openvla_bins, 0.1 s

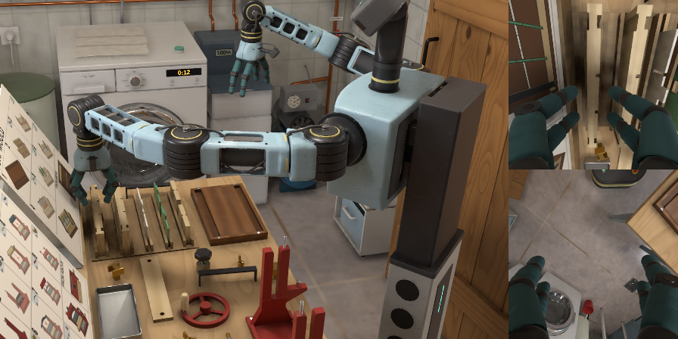R -13 -246 1963, -4 88 48, -54 39 -75, 112, tips 19 -66 131, 19 66 131, -19 66 131, -19 -66 131. L -384 62 1637, -3 88 48, 96 -11 26, 35, tips 19 26 131, 19 -26 131, -19 -26 131, -19 26 131. Base. Camera 955, 4 -88 -48

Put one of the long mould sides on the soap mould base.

128 128 128 128 128 128 255 128 128 128 128 128 128 128 128 128 128 128 128 128 128 128 128 128 128 81 128 128 128 128 128 128 128 128 128 128 128 128 128 128 128
